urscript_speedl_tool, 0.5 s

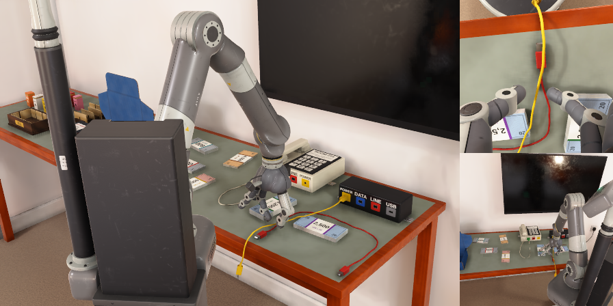R 86 855 1478, 0 100 0, -61 0 79, 31, tips 0 -28 176, 30 118 163, 0 26 178, -30 125 157. Base. Camera 905, -2 40 92, 100 5 0

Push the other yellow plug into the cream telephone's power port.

speedl(in_tool([0.004, 0.003, 0.041, 0.00, 0.00, 0.00]), a=5)
rq_move(204)
set_thumb([0.000, 0.000, 0.000])
set_index([0.000, 0.005, -0.005])
set_middle([0.000, 0.000, 0.000])
set_ring([0.000, 0.000, 0.000])
set_base([0.000, 0.000, 0.000])
